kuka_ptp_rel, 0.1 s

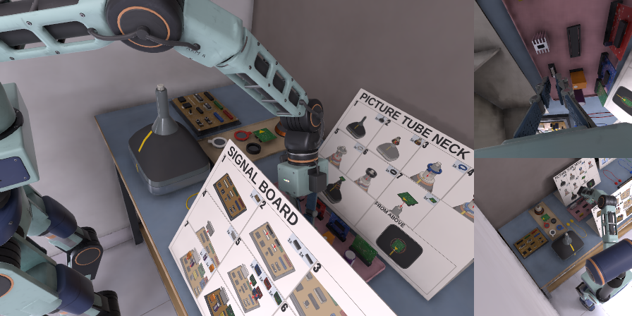R joints 40 71 27 70 -67 56 -78, 557 -371 48, -9 -42 -90, 99 3 -12, 14. Torso joints 423. Base. Camera 181 -629 624, 43 64 -64, 86 -51 6

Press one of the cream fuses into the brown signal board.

PTP_REL {A1 -0.02, A2 0.07, A3 -0.03, A4 -0.06, A5 -0.01, A6 -0.03, A7 0.00}
